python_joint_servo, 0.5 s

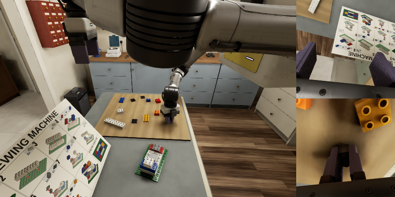R joints 25 37 -72 117 34 -89 -36, 297 -131 28, 0 0 -100, -95 -32 0, 15. L joints 93 14 -78 70 88 -103 56, 614 49 442, 0 0 -100, 0 100 0, 94. Torso joints 480. Base. Camera 437 516 549, -3 -86 -50, -100 3 0
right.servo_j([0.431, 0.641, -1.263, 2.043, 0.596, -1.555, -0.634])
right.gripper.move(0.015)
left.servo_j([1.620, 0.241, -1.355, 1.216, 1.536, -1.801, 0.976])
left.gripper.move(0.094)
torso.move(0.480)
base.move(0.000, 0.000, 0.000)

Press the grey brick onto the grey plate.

right.servo_j([0.500, 0.571, -1.281, 2.044, 0.636, -1.626, -0.694])
right.gripper.move(0.000)
